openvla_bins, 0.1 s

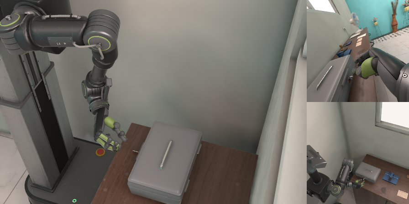R -105 125 1270, 80 59 -6, -52 66 -54, 17, tips 16 34 113, 25 67 113, 7 67 114, -12 46 64, -26 44 58. Camera 1100, -2 -68 -73

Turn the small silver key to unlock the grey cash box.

128 129 129 127 126 129 52 128 128 128 128 128 128 128 128 128 128 128 128 128 128 128
